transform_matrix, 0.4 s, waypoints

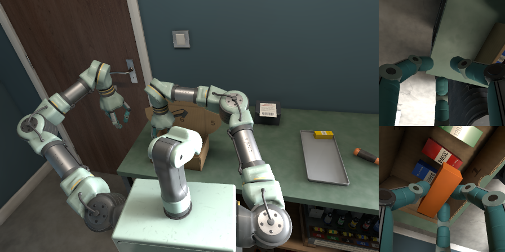R 434 146 925, 0 0 -100, -99 14 0, 26, tips 0 -26 146, 15 12 145, -15 12 145. L 464 347 993, 7 -4 -100, 67 -74 8, 26, tips 0 21 146, 18 -11 147, -18 -10 147. Base. Camera -300 -118 1580, 78 17 -61, 15 -99 -9
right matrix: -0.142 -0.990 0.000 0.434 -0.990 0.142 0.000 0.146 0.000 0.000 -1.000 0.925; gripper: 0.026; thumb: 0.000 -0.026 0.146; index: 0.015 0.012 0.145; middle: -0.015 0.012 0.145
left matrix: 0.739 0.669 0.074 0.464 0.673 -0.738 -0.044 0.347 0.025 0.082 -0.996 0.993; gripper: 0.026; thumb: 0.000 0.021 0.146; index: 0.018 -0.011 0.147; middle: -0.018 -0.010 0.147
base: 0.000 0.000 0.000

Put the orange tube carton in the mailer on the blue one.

right matrix: -0.142 -0.990 0.000 0.434 -0.990 0.142 -0.001 0.145 0.001 0.000 -1.000 0.874; gripper: 0.012; thumb: 0.000 -0.016 0.143; index: 0.010 0.006 0.142; middle: -0.011 0.007 0.142
left matrix: 0.739 0.669 0.074 0.465 0.673 -0.738 -0.044 0.347 0.025 0.082 -0.996 0.993; index: 0.018 -0.010 0.147
